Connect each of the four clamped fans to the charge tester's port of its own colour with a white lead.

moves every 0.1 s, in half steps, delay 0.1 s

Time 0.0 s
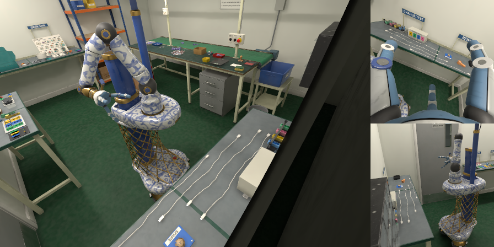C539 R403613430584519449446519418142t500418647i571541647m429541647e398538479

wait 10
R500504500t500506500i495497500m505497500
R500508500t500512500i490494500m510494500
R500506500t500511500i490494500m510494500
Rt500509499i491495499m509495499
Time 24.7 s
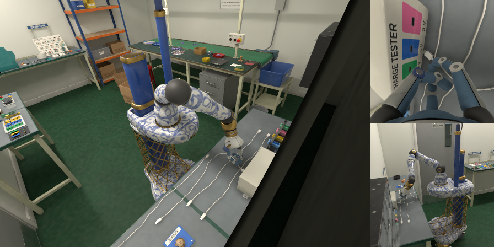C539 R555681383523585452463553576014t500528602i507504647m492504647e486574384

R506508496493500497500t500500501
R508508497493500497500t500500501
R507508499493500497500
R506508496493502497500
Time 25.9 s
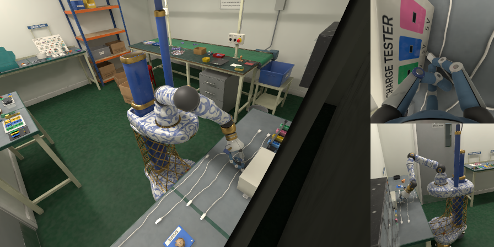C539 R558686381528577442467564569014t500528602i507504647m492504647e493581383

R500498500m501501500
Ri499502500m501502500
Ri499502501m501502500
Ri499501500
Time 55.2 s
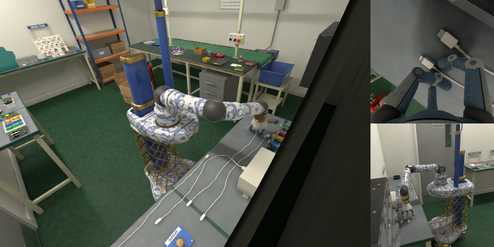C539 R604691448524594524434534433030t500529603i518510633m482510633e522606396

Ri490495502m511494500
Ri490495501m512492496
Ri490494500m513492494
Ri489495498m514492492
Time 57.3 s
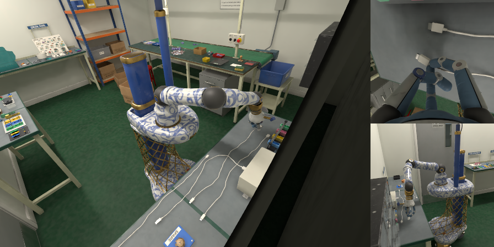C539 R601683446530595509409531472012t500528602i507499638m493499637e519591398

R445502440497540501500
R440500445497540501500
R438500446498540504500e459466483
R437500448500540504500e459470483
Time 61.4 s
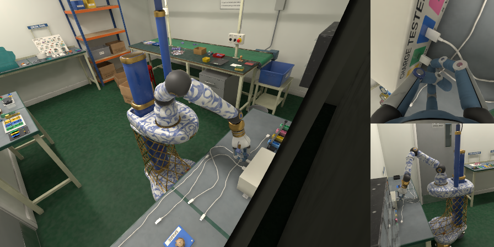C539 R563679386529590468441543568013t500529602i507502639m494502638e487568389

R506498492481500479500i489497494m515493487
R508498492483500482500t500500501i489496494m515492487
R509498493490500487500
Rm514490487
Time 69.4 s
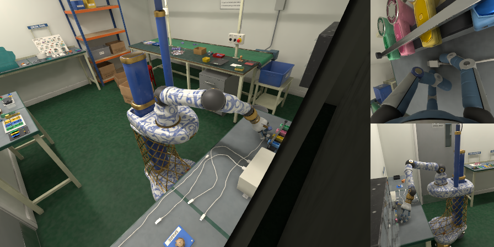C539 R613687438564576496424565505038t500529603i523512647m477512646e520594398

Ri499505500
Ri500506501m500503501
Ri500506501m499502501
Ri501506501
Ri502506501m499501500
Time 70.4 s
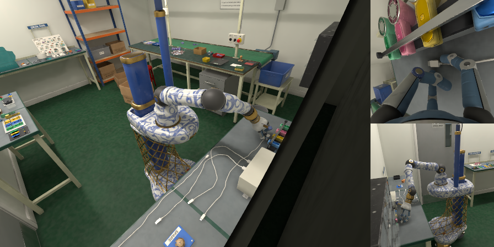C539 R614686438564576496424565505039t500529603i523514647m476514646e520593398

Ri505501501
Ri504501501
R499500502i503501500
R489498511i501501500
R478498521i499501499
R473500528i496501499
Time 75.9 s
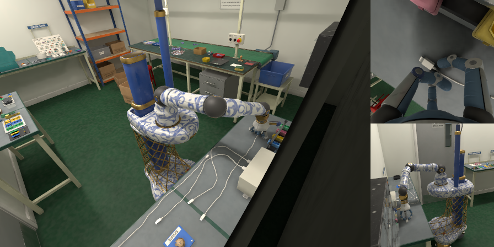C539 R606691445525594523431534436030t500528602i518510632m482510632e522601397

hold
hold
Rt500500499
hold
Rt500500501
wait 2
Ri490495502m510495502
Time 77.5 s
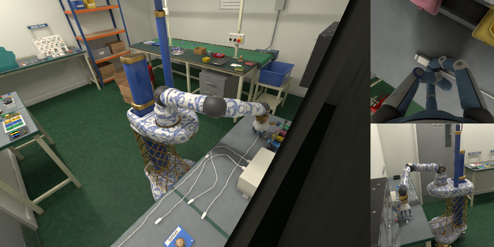C539 R606691445525594523431534436012t500528602i507499637m493499636e522601397

R500498500i487500493
Rt500500501
hold
R495498502
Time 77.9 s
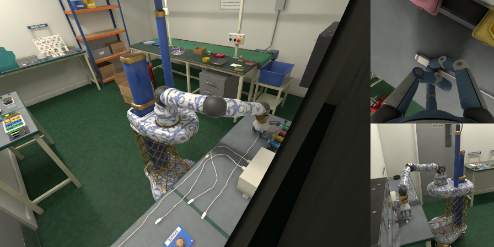C539 R606691445525594523431534436012t500528602i507499637m493499636e522601397

R476492512498504499500
R453484524498510499500
R430478538499516502500
R416476552499522502500
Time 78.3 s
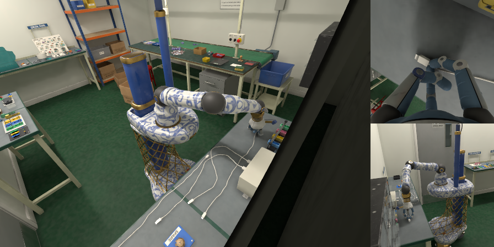C539 R599689448527594521428534440012t500528603i507499637m493499636e520596397

R409480562499528502500
R413482570498532504500e495418548
R418486579498534504500e507434561
R425492582498534504500e516450567
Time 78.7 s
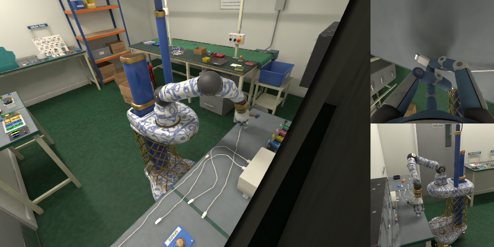C539 R581684462530594515417533456012t500528603i507499637m493499636e517578404

R437496580499534502500e523468564
R454498570499532502500
R488498534501528503500
R523500492501526503500
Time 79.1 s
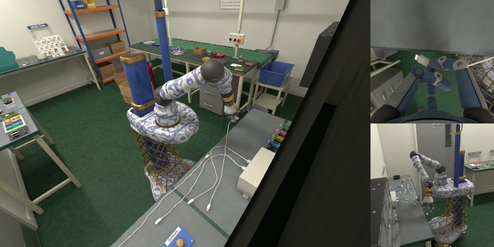C539 R570683477532595507408532478012t500528603i507499637m493499636e522570418

R550500453500530504500
R563500431500536504500
R563500416499538502500e497516477
R554500410500538500500e494516474
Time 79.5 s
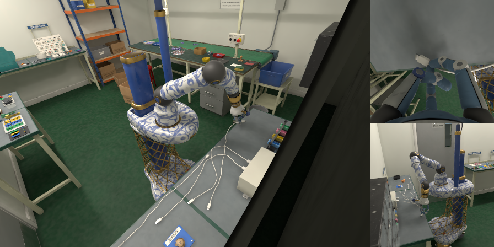C539 R580684466530595500405530498012t500528603i507499637m493499636e523572417

R539498401500540500500e486508471
R517498395499540502500e478500469
R492498393499538502500e470490468
R474498396499538502500e461482469
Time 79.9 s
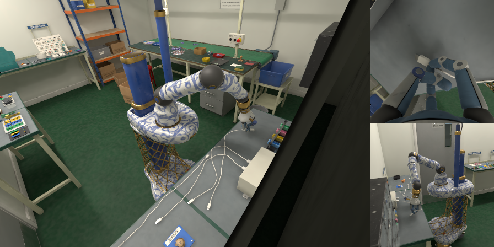C539 R586684445528596492408529525012t500528603i507499637m493499636e520574410

R454498403499536502500e454476470
R440498408499536502500e449474470
R436494409499534502500
R440494410499530502500
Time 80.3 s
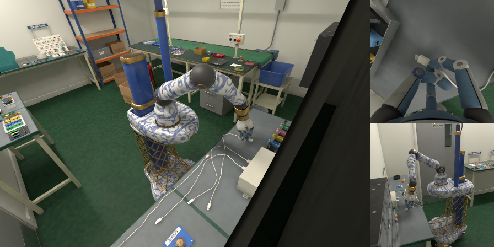C539 R574683421523596485419528551012t500528603i507499637m493499636e507567402

R450492412499526502500
R463488418499520502500
R483486432499514502500
R499486450499508502500
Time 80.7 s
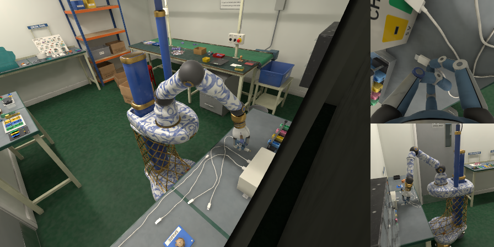C539 R566681406520596481427528563012t500528603i507499637m493499636e499564399

R506490474
R504496491
hold
hold
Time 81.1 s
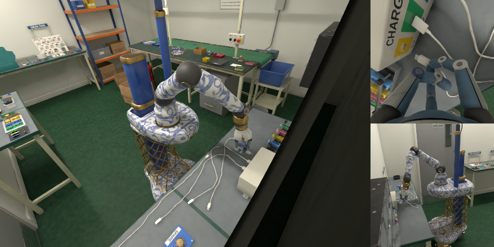C539 R567679401519596481428527564012t500528603i507499637m493499636e497564397

R506498496502508494500
R511498489504514491500
R512498486502516490500
R512500487502516490500e496504494
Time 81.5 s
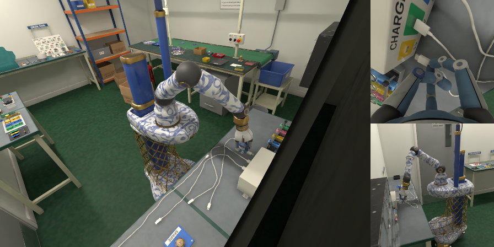C539 R568679399522596481435529570012t500528603i507499637m493499636e496564397

R510500491503510493500e497506492
R508500492
hold
hold
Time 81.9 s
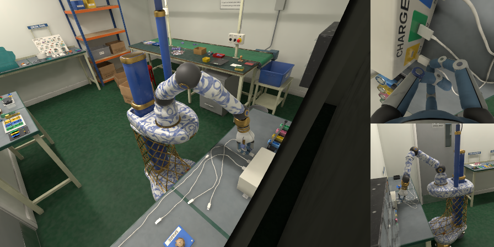C539 R570679397525595481439530573012t500528603i507499637m493499636e496565396

hold
R502498496
R502498494
R502498494
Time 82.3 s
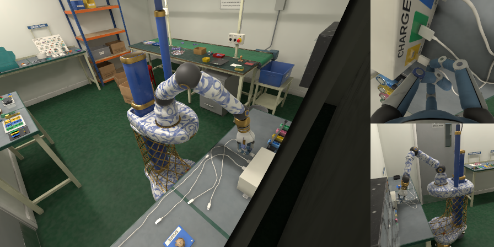C539 R571679397525595481439530573012t500528603i507499637m493499636e496565396

hold
R503498497
R504500495
R507500494
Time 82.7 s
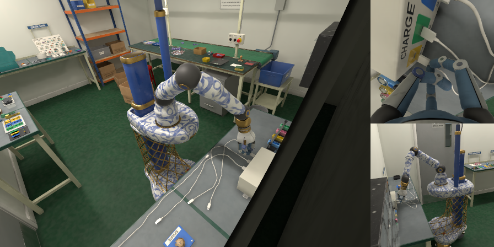C539 R571679396525595481439531573012t500528603i507499637m493499636e496565395

R507498494498500499500
R508498492493500495500
R508498492489500489500
R505498493483502482500
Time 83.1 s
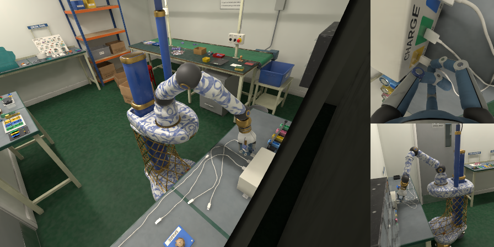C539 R572679395527594478440534572012t500528603i507502637m493502637e497565396

R506498492481502479500t500500499
R508498492482500480500
R510498491483500482500i487495491m514492488
R508498490490500487500i487493491
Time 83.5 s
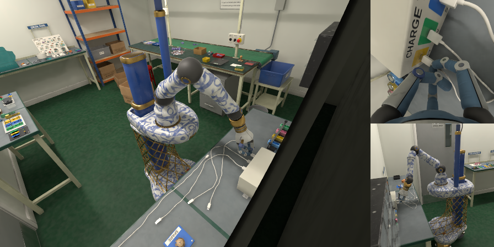C539 R573678395540586466446551567015t500528602i507505638m494506637e498562400

hold
R508498492t500500501m514490488
R508498492498500499500
R508498492496500498500
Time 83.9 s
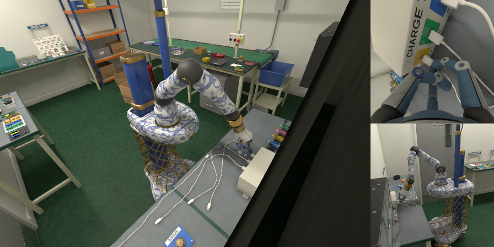C539 R573678395541584465447553566015t500528602i507505638m494506637e498563399

R509496489489500489500
R512496486482500482500
R515494485481500479500
R518494483485500483500
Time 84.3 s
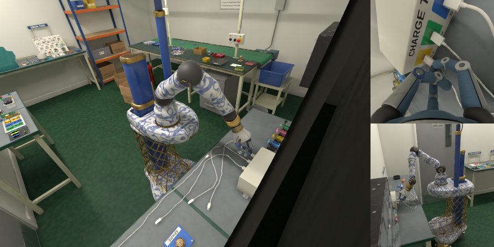C539 R573677394548578459451562562016t500528603i508506638m494507637e498564398

R520496482490500487500
R521498481491500490500t500500499
R519500480492502492500
R520496478492502492500
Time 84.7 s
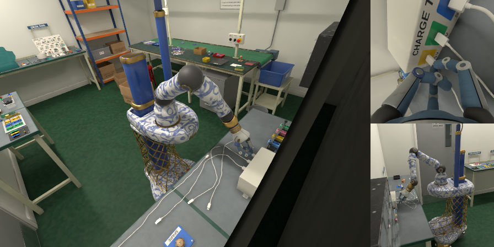C539 R574677394553572455456569558017t500528602i508508638m494508637e499567395

Rt500500501
R519498480i491493495m511489490
hold
hold
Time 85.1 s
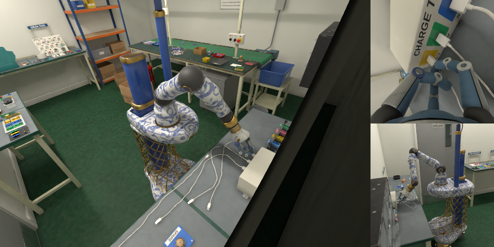C539 R574676393554570454457570557020t500528603i509510638m494510637e499568395

R509504489
R502506494
R495510502
R489508506t500500499
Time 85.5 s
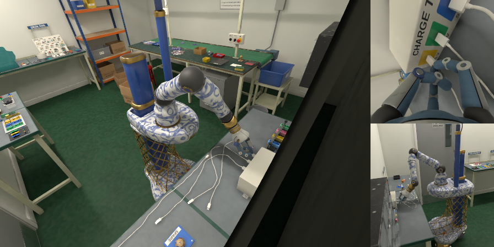C539 R574677394554570453458571556015t500528603i508505637m493506637e500569395

R491506505i492498497m512493491
hold
Ri492502497m513495491
Rt500500501i492501497
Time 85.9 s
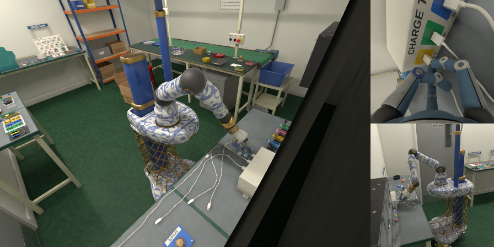C539 R573678394555569453458571556013t500528602i507502638m493503637e500569394

Ri492500497m512494491
hold
Rt500500499i510506502m491505503
Ri510507500m488508502
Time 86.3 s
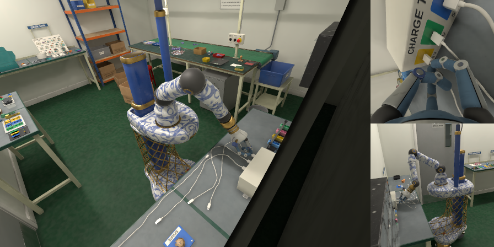C539 R573678395555569453458571556012t500528603i507501638m494502637e500569394

Ri509507498m490508500
Ri515510504m484511505
Rt500500501i509506507m491506507
Ri503502505m496502505
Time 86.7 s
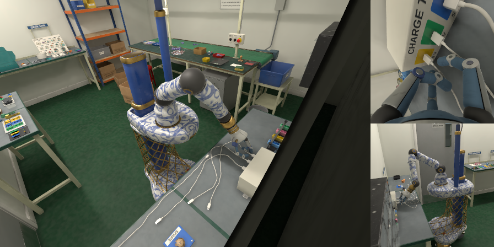C539 R573678395555569453458571556039t500528602i523512641m477514642e500569394

Ri500501505m500500504
hold
hold
hold
Re493508491
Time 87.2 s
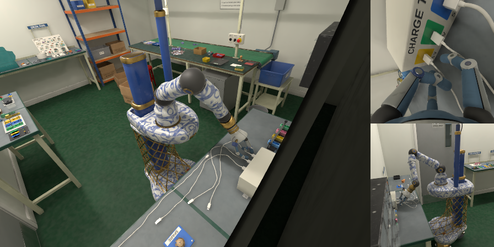C539 R573678395555569453458571556039t500529603i523514646m476514646e500569394

Re480530466
Re465554442
Re458572433
Re456584434
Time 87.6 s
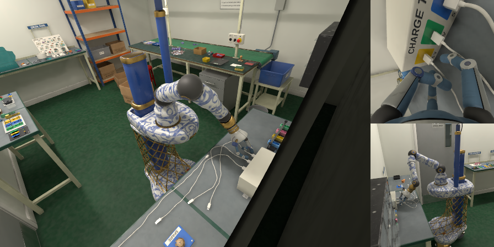C539 R573678395554569453458571556039t500528603i523513646m476514646e494579385

Re455592440
R501498498e458596450
Re459606457
Re461610464
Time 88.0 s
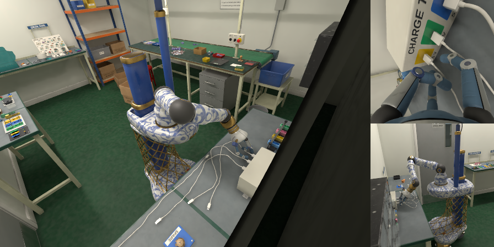C539 R573678395554570453458571556039t500529603i523514646m476514646e485599374

R499500497e470588479
Re484544491
hold
hold
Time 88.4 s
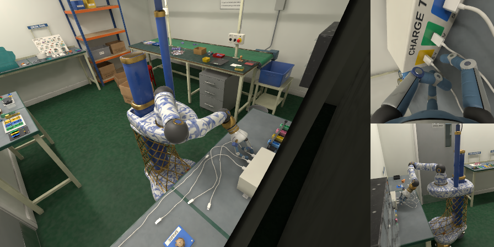C539 R573678395554569453458571556039t500528603i523514646m476514646e481610371

hold
R479484504501504503500t500480519i511506495m490506495
R457466504503510508500t500451530i506503488m495503488
R432460491507518509500t500455525i503502488m498501488
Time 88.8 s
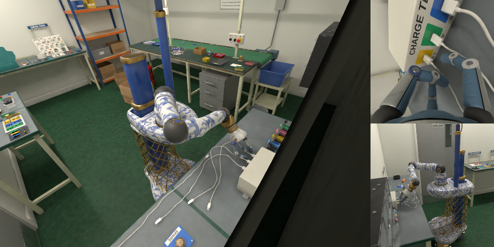C539 R568675395551571452459570558032t500508622i528516641m472516641e479607371

R416466474508524512500i496498492m504498492
R405474458507528514500t500487502i492496496m507496496e431472493
R406480450507530514500t500495500i492495499m506497499e428480496
R408486445508534512500t500500499i495497500m505497500e428480501
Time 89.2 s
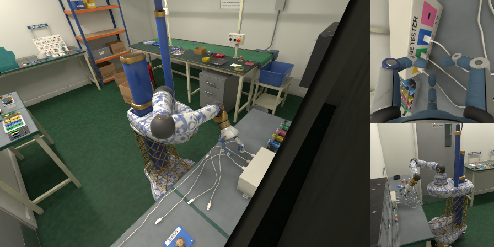C539 R552669389538576448464564568034t500478633i523514633m477513633e469602370

R409488443508536512500t500499500i500499500m501500500e428482503
R410490439508536512500t500506497i493496495m507496495e428486507
R412494440509536510500t500500501i498499500m502499500e429490510
R413496438508538508500t500504498i492496496m507495496e432492513
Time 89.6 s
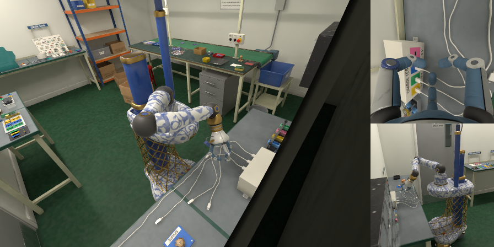C539 R532667376519582446478557579024t500480631i517510631m482510631e453599370

R413496438508540508500t500511494i484491490m516491490e429488514
R417498438505540504500t500499501i502501502m498501502e435492516
R419498439501538503500e437498517
R417500438501538503500i510506506e442500519
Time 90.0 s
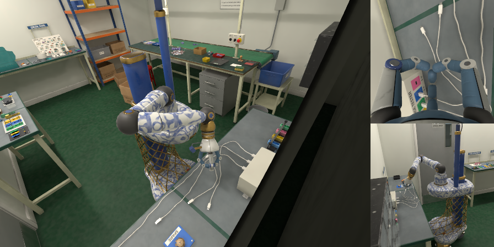C539 R511667362499585447502553585017t500482631i513508631m486508631e435597375

R417500438504538502500e441502521
R418502436505538498500e444502525
R418504436508538497500e444508525
R416506437510538498500e449510524
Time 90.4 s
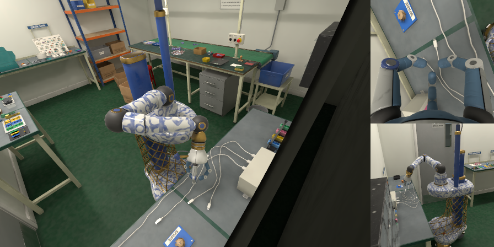C539 R495667350487587452523550584026t500479633i518510633m482511633e425598378

R416510437510536496500e455510525
R416516435510534496500e459516522
R416520435511534494500e464520520
R418530436509532493500e470528516
